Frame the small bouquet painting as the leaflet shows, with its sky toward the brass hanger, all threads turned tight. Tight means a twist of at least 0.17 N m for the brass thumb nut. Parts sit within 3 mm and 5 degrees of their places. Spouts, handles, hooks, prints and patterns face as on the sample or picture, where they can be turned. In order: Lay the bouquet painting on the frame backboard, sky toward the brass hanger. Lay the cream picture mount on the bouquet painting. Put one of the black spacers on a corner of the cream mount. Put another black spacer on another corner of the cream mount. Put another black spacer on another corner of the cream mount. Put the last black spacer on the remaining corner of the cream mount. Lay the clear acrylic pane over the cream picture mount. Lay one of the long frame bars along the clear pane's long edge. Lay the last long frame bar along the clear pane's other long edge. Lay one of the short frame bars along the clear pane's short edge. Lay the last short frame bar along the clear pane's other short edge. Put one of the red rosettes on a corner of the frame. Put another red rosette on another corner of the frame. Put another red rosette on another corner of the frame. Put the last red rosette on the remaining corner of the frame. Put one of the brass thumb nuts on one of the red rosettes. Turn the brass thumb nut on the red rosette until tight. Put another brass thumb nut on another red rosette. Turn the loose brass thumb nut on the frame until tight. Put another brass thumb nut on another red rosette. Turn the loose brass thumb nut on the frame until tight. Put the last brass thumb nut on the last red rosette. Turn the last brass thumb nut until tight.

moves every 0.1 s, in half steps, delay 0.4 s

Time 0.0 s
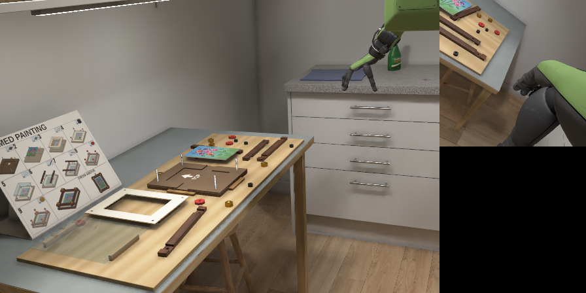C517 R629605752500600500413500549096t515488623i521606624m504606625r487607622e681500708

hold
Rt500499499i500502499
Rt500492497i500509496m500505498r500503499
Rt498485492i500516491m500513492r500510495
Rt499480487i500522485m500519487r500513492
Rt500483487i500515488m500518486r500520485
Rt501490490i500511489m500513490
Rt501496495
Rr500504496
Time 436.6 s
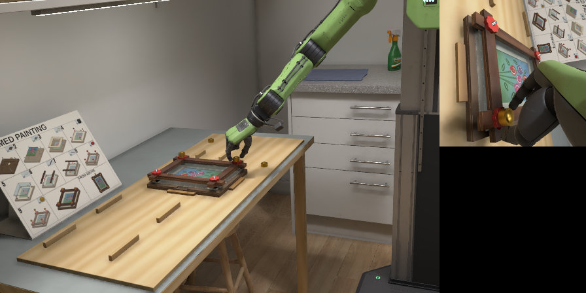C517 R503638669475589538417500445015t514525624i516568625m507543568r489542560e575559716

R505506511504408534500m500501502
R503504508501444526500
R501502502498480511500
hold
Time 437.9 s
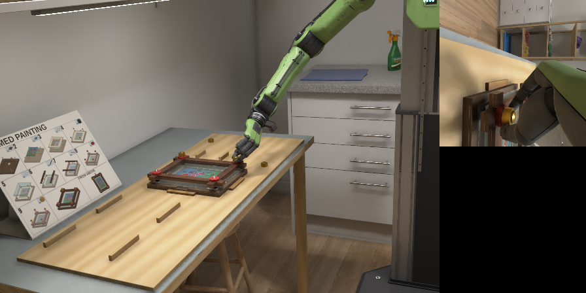C517 R504639669425563481525500403011t515529624i515565626m506544574r490541566e577555724

R494494492501572463500m500500497
R494494492496586466500t503519494i502486495m500500497r500500497
R494494492492592474500i502485495m500500497
R494494492489596481500m500500497r500500497
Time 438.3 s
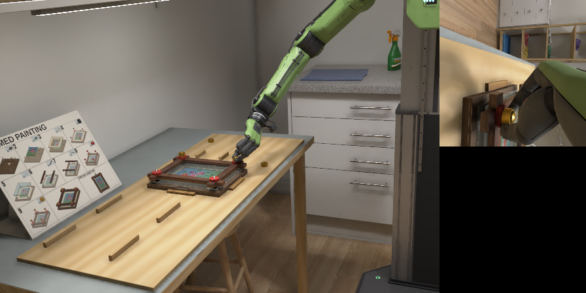C517 R503639669430571492511500401010t514529624i516562625m506544572r490541564e576552726

R495496493488598486500
R494496495488600489500m500500497r500500497
R492496496486602490500
R493494497484602494500
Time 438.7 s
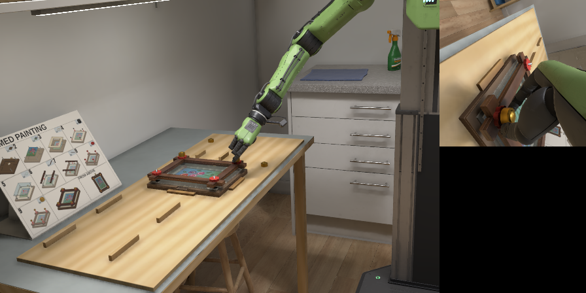C517 R503639669455586526450500414009t515530624i516562625m506544569r490541561e575555722

R494496499486600498500m500500497r499501498
R493496500486600500500
R496494501488600504500
R496496501491600504500m500501499r500502499
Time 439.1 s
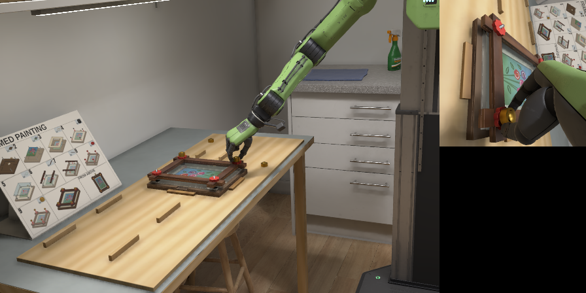C517 R503639669488592538404500471009t514530624i516562625m506544566r490541558e575563707

R496496501492600506500
R497496502491592509500
R500496503492584510500
R501494502496558508500t506518495
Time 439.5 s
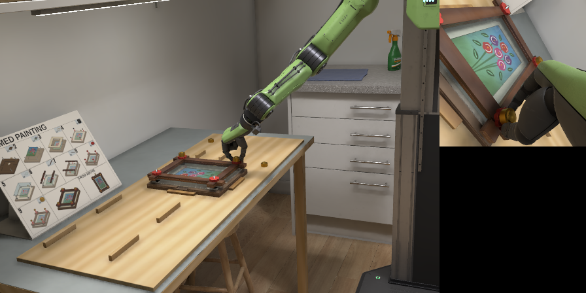C517 R503639669513595527410500544009t514530624i516562625m506544563r490542556e571564688

R500496500498524504500
R499496498
hold
Rt504516495i502486495
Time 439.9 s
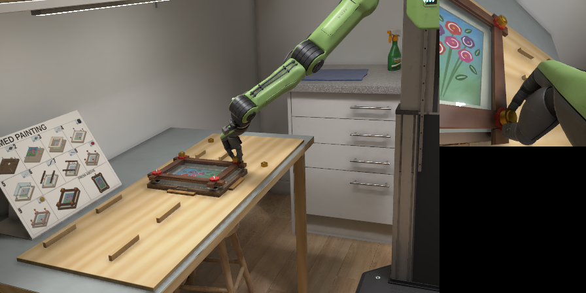C517 R503639669520597510456500590009t513530624i516563625m506545563r490543555e564557669

R498498497502480496500t501507498i500493498
R497498495504454492500t499500500i500501500
R497498495506428491500t499498500i500501500
R499498496507414493500t499497500i501502500
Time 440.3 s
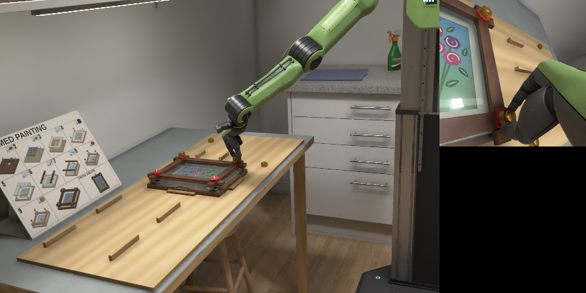C517 R503638669520598509460500592009t515530624i516563625m506545563r490543555e564556669

R505500497508406494500t499497500i500503500
R505502497509396496500
R505504494512390496500t500498500m500499502r500499502
R507504493516388499500m500499506r500498506
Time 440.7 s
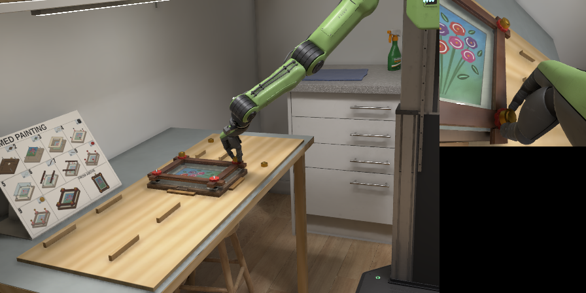C517 R503638669519596520428500570013t515528625i516565626m506545563r490543555e569563683

R508504494517388503500r500497506
R509504499515390507500m500500506r500498507
R510504500514390510500m500501504r500499505
R509504503514390512500m500501503
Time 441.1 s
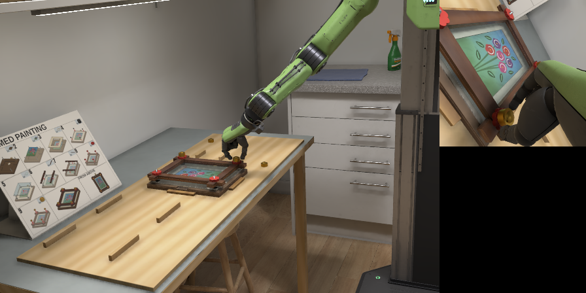C517 R503638669500593537400500499016t514525625i516568626m506545564r490543557e575563705

R509504506511390516500m500500502r500500502
R509506509509394523500m500500502
R505506511506402533500
R504508512499412544500i499500500m500500502
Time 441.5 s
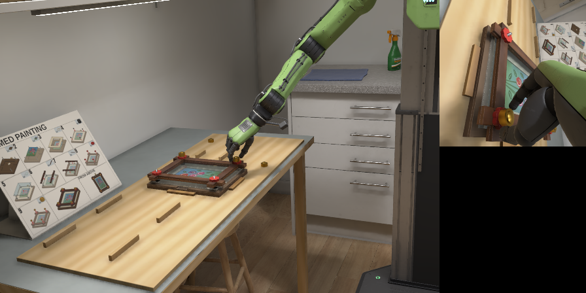C517 R503638669464587533433500425017t514525624i516568626m507544571r490540565e575555722

R505504511495432542500
R506500505496464525500m500499501
hold
hold
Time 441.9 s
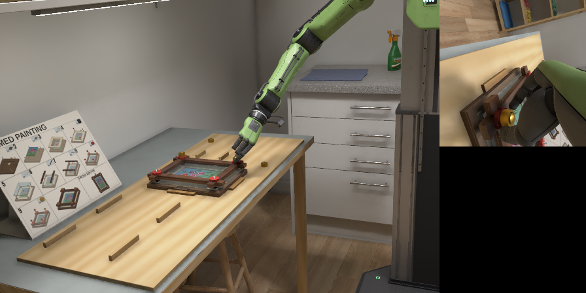C517 R504639669433575498504500400017t514525624i516568626m507544573r490540566e576553726

hold
R499500498500500500500
Rt501506500i501494500
hold
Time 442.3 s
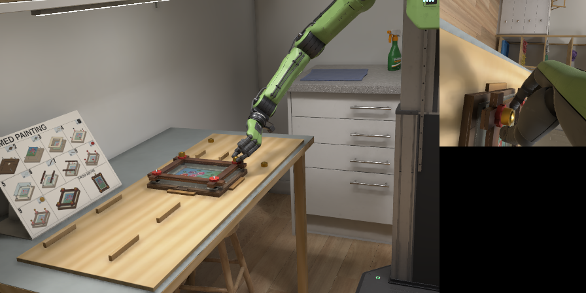C517 R504639670425563479527500404016t514525624i515568626m507544574r490540566e577554725

R500500500500502497500i500494500
Rt500501499i500497499
R499500498501506494500t501508498i501491497m500500499r500500499
R498498497504520485500t501514496i502485495m500500497r500500497
R495496493505540472500t502518495i503482494
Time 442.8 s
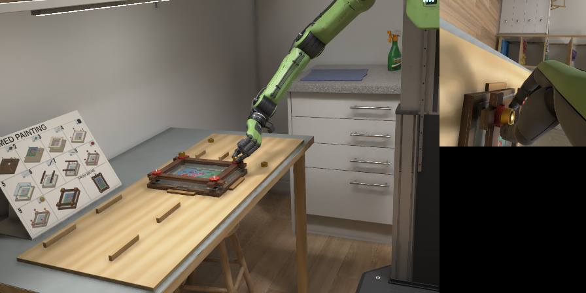C517 R504639669425563479527500404011t515528625i515565626m507543574r490540566e577554725

R494496492501566463500m500500497r500500497
R493496490495588462500m500500497r500500497
R493496490493600469500m500500497
R493496493491608477500m500500497r500500497
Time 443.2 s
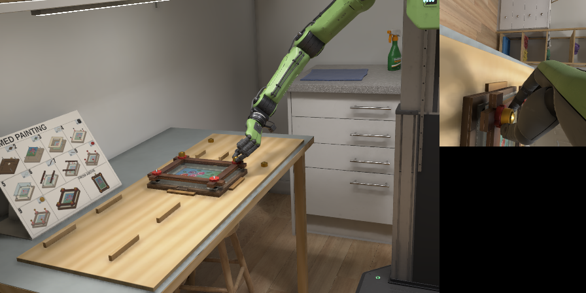C517 R504639669429569489516500401009t515529624i515563625m507544572r490540564e576552726

R492496496487612482500
R492498496486612488500m500500497r500501497
R492498499484612491500
R493496500482614495500m500500497r500501498
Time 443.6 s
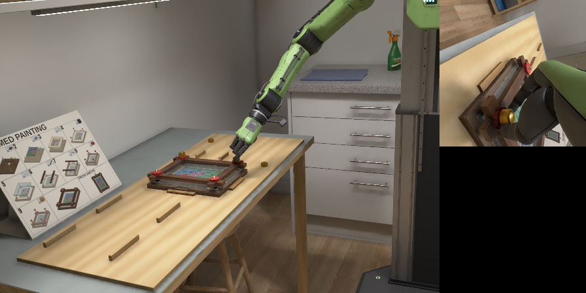C517 R503638669454585525452500412009t515529624i516562625m507544569r490540561e575555722

R492496503483614497500
R495498503486614500500m500501498r500501499
R495498503488612504500
R498498504490608507500
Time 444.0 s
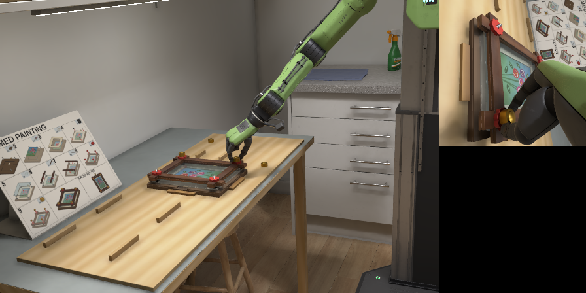C517 R503638669491592538403500477009t514529624i515563625m507544566r490541558e575563706

R500498503491596509500
R500498503492584510500
R502498503494562509500t504517495m500500499r500501499
R503498500498530504500
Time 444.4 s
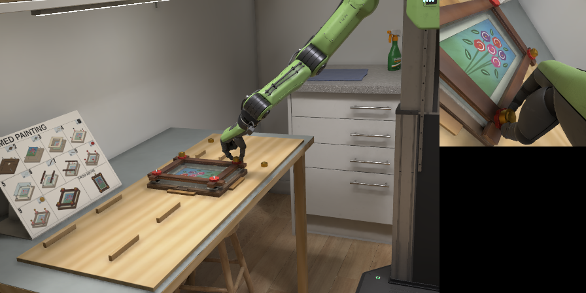C517 R503638669517596524418500557009t514529624i515563625m507545563r490542557e569563683

hold
hold
R499500496502472496500t502513496i502488496
R499500496506442491500t500504499i500496499
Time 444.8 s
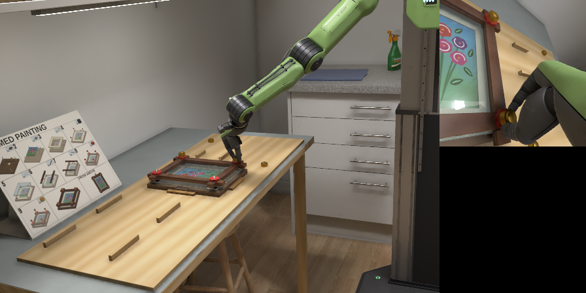C517 R503638669520598509459500591009t514530624i515563625m507545563r490543556e564556669

R499500496506422491500t499499500i500501500
R499500496507410493500t499497500i500502500
R502500496508400494500t499496500i500503500
R505502494511392495500t499497500i500503500
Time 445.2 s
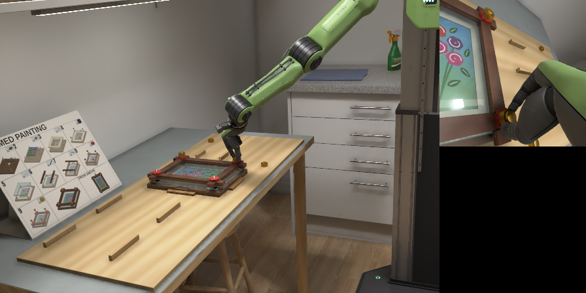C517 R503638669520597513448500585009t516530624i515563625m507545563r490543556e567560675

R507502493513388498500t499498500
R507502495516388501500t500499500m500499504r500498504
R508504497515388504500i500501500m500499506r500499505
R509504499516390509500m499501507r500499505
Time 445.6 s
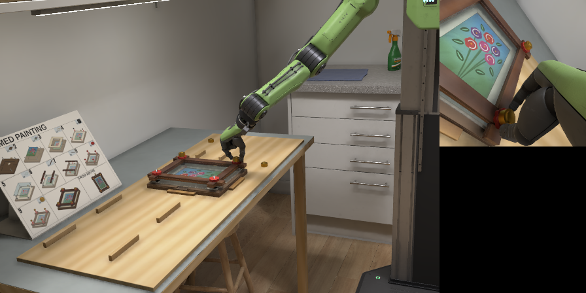C517 R503638669510595531405500532015t515526624i515566625m507545563r490543556e573565697

R508504501515390511500m499500506r500499506
R508504504513390515500m499500505r500499505
R507504507509392520500m500499504r500499504
R507504510507396527500m500500502
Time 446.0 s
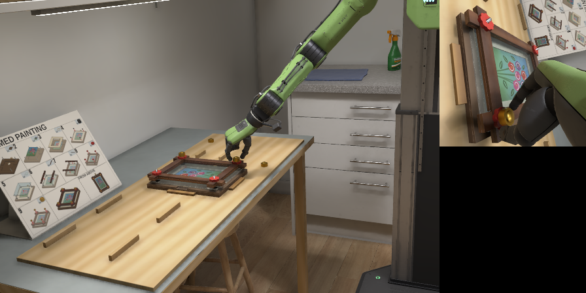C517 R503638669479590538413500451016t515525624i515568626m507544567r490542559e575559716

R505506511504404537500m500500502
R504506512499416547500r500500501
R506502508495444538500
hold
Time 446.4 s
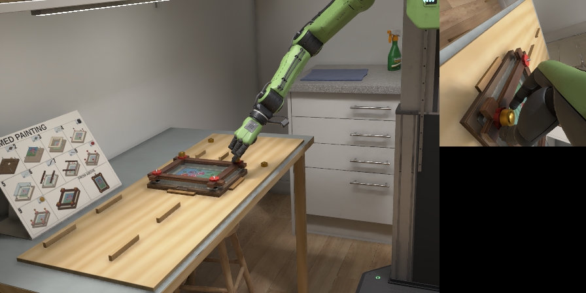C517 R504639669444582514476500403016t515525624i515569626m506543573r490541565e575551726

R502498499498496504500
hold
hold
Rt500502500i500498500
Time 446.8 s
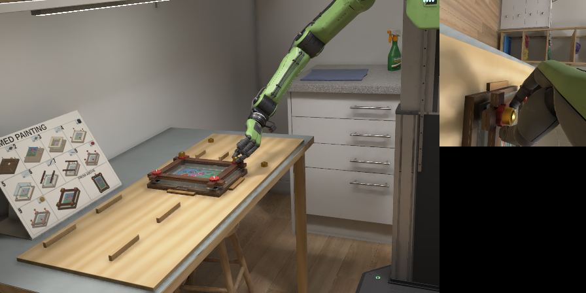C517 R504639670425563480526500404016t515525624i515569626m506543574r490540566e577554725

Rt500505500i500494500
R499500498502502499500
R499500498500504497500t500505500i500494500
R499498498502512489500t500502499i500496499
R498496497503526481500t500509497i501491497m500500498r500500498
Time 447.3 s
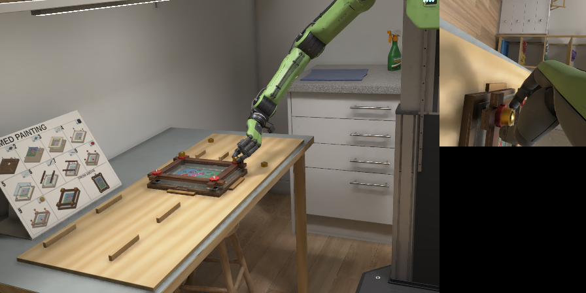C517 R504639670425563479527500404014t515527624i515567626m506543574r490540566e577555725

R494496492504544471500t501515496i502485495m500500497r500500497
R496496491500564466500t502517495i503483494
R496496491497576468500t502517495m500500497r500500497
R495496493496576476500m500500497r500500497
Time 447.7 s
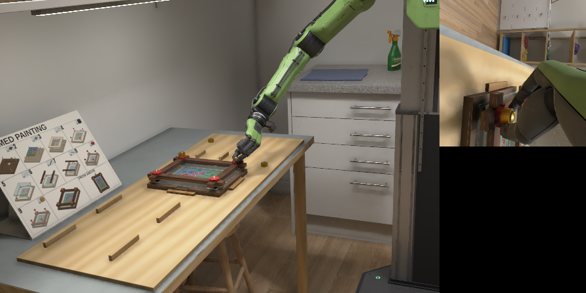C517 R504639669429569488517500401010t515529624i515564626m506544574r490540566e576553726

R498496497496550488500i502485495m500500497
Rt503517495m500500497r500500497
R503498500
R503498500500500500500m500500497r500501497
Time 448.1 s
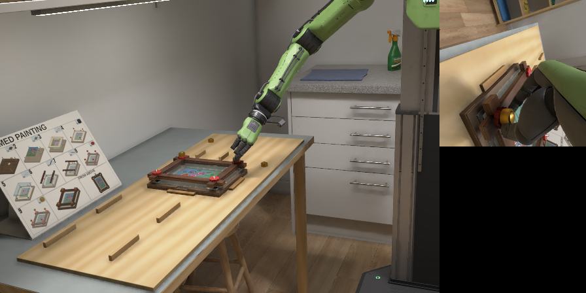C517 R503639669448583519466500406009t514529624i516562625m506544570r490541562e575552725

hold
R503498500500496500500t503513496i502488496
R504498502501478504500t501504499i501496499m500500501r500499501
R505500504504458512500t500499500i500501500
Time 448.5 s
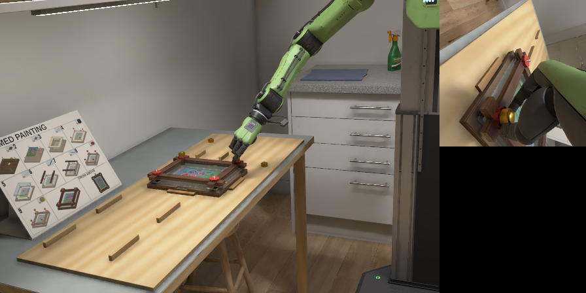C517 R503639669451584522458500409009t514530624i515562625m506544567r490541559e575553724

R505502504504440519500t500498500i500502500
R506504508502430528500t500497500i500503500m500500501
R504506509501432536500t499498500
R506504508496442539500
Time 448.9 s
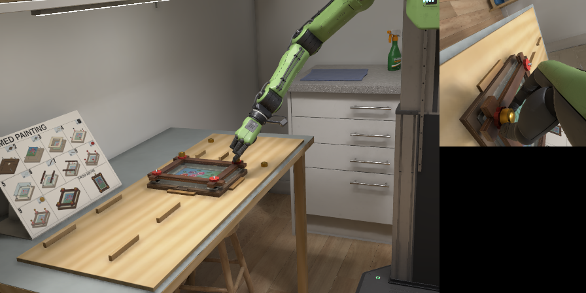C517 R504639669445582515473500404010t515529624i515564625m506544566r490541558e575552726

R506502505496466525500
R504498502497488509500t500499500i500501500m500500502r500500502
Rr500500503
Rm500499503r500500504
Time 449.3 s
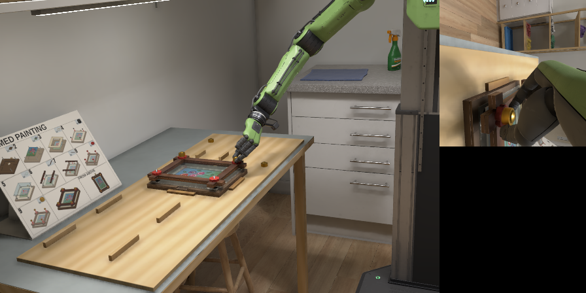C517 R504639669427566484521500402015t514526624i515567625m506544567r490540559e577554725

Rt501505500i500496500m500500506r500500506
hold
R500500500t501505500i500495500
Rt501500500
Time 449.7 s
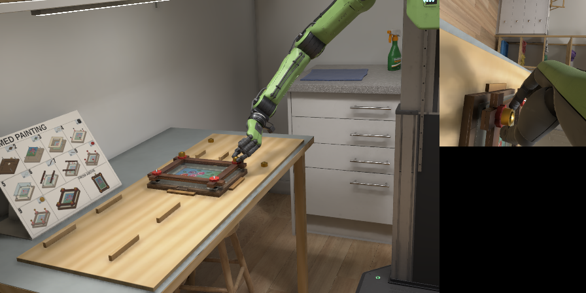C517 R504639670425563479527500404016t514525624i515568625m506543569r490540562e577555725

R500500500502502499500t501506498i501493498m500500499r500500499
R499500498503508493500t501514496i502486495m500500497r500500497
R498498497504518485500t502520494i503481493
R497498495504530478500m500500497r500500497
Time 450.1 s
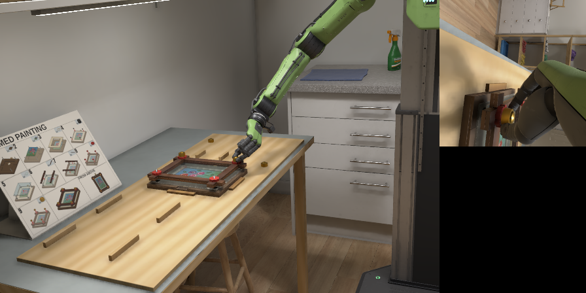C517 R504639670425563479527499404011t515529625i515565626m506544574r490540566e577555725

R497496495503540473500t502520494m500500497r500500497
R497496495502546474500m500500497
R497496495498550477500m500500497r500500497
R495496493496554481500m500500497r500501497
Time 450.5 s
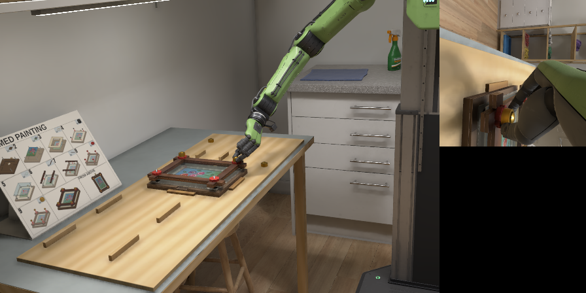C517 R504639669430570490514500401008t515530624i516563625m507544572r490540563e576553726

R497498495496558483500
R497498495495560486500m500500497r500501497
R495498496495560489500
R495498496493560490500m500500497r500501498
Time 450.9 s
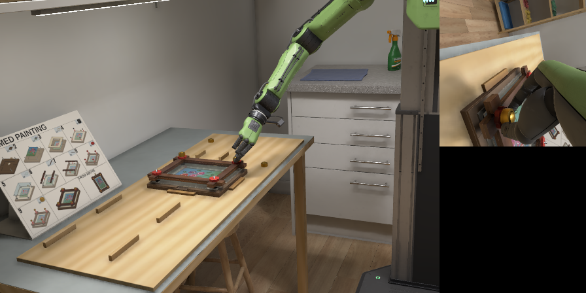C517 R504639669444582513477500403008t514530624i516563625m507544568r490541560e575551726

R496498498494556492500
R499498498497536495500
Rt504519494m500501499r500501499
hold
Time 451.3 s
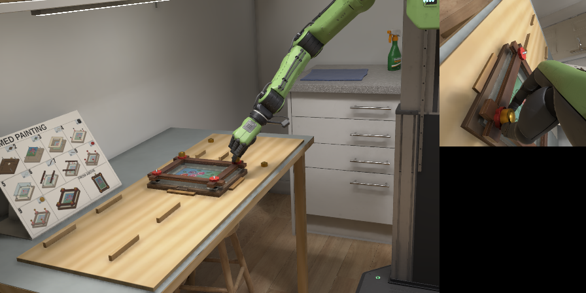C517 R503639669462587530437500423008t514530624i516563625m507544565r490542557e575556721

hold
hold
R500498500500510500500
R500498500499520498500
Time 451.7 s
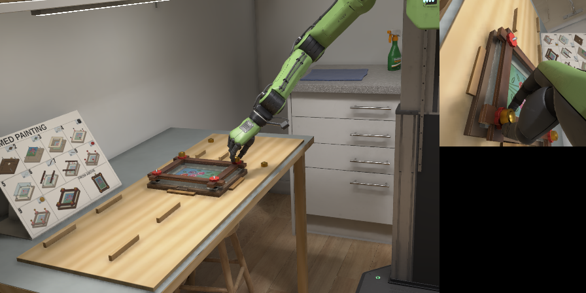C517 R503639669469589534425500434009t514530624i516563625m507545563r490543556e575558719

R500500500498524497500
R500500500496524498500
R500498500496524498500
R498498501496524498500
